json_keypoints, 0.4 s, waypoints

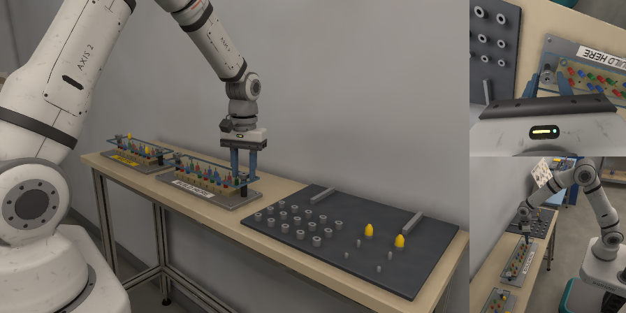R 558 122 76, 0 1 -100, -49 87 0, 37. Base. Camera 48 -515 373, 58 76 -29, 80 -61 -1
{"arm": {"points": [557.3, 121.6, 196.0, 571.5, 97.5, 75.9, 543.7, 146.9, 76.1]}, "base": [0.0, 0.0, 0.000]}

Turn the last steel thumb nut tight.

{"arm": {"points": [557.8, 121.4, 196.3, 583.7, 110.5, 76.3, 531.8, 133.3, 76.4]}, "base": [0.1, 0.0, 0.000]}
